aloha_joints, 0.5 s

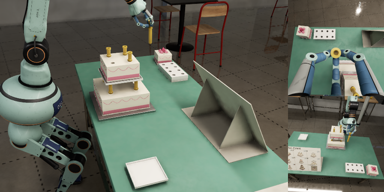R joints -18 -3 100 -1 38 116, 510 163 372, 53 21 -82, -8 -95 -29, 11, tips 0 -17 146, 14 8 146, -7 4 143. Torso joints 153. Base. Camera 510 -1309 779, -1 87 -50, 100 2 1
[-0.310, -0.056, 1.738, -0.019, 0.666, 2.033, 0.08, 0.000, -0.017, 0.146, 0.014, 0.008, 0.146, -0.007, 0.004, 0.143, 0.153, 0.000, 0.000, 0.000]

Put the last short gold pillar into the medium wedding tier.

[-0.152, -0.276, 1.821, 0.003, 0.830, 2.036, 0.00, 0.000, -0.004, 0.141, 0.002, -0.005, 0.138, -0.005, 0.003, 0.142, 0.153, 0.000, 0.000, 0.000]
